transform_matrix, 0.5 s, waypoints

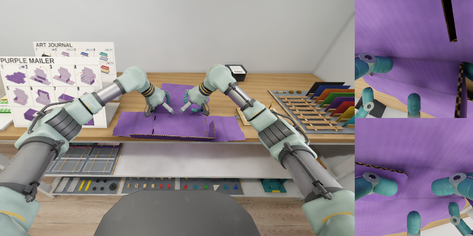R 658 -45 33, 28 43 -86, 11 87 48, 45, tips 0 -30 132, 27 16 132, -27 15 132. L 657 53 28, 29 -44 -85, -12 87 -48, 57, tips 0 36 139, 32 -18 138, -32 -18 138. Base. Head 0 43. Camera 109 2 474, 73 0 -68, 0 -100 0
right matrix: -0.954 0.114 0.278 0.658 0.231 0.871 0.435 -0.045 -0.193 0.479 -0.857 0.033; gripper: 0.045; thumb: 0.000 -0.030 0.132; index: 0.027 0.016 0.132; middle: -0.027 0.015 0.132
left matrix: -0.951 -0.116 0.288 0.657 -0.237 0.868 -0.435 0.053 -0.199 -0.482 -0.853 0.028; gripper: 0.057; thumb: 0.000 0.036 0.139; index: 0.032 -0.018 0.138; middle: -0.032 -0.018 0.138
base: 0.000 0.000 0.000
head: -0.001 0.743

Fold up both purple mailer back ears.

right matrix: -0.954 0.115 0.275 0.657 0.233 0.866 0.443 -0.044 -0.187 0.487 -0.853 0.029; gripper: 0.047; thumb: 0.000 -0.033 0.134; index: 0.027 0.015 0.132
left matrix: -0.952 -0.116 0.284 0.657 -0.238 0.863 -0.445 0.056 -0.193 -0.491 -0.849 0.031; gripper: 0.047; thumb: 0.000 0.030 0.140; index: 0.034 -0.019 0.141; middle: -0.034 -0.019 0.142
base: 0.000 0.000 -0.001
